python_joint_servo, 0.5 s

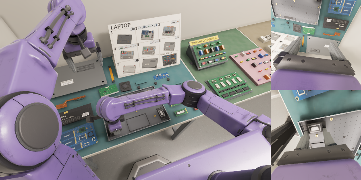R joints 73 -12 98 81 -66 -121 -138, 359 176 37, 0 0 -100, 100 1 0, 47. L joints 153 13 20 78 9 -96 46, 546 215 288, 0 0 -100, 0 100 0, 94. Torso joints 720. Base. Camera 123 174 712, 50 -19 -84, -33 -95 2
right.servo_j([1.278, -0.213, 1.702, 1.416, -1.158, -2.119, -2.404])
right.gripper.move(0.047)
left.servo_j([2.678, 0.220, 0.344, 1.365, 0.162, -1.678, 0.794])
left.gripper.move(0.094)
torso.move(0.720)
base.move(0.000, 0.000, 0.000)

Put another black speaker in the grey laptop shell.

right.servo_j([1.236, -0.205, 1.695, 1.418, -1.215, -2.096, -2.427])
right.gripper.move(0.041)
left.servo_j([2.677, 0.220, 0.344, 1.367, 0.160, -1.675, 0.793])
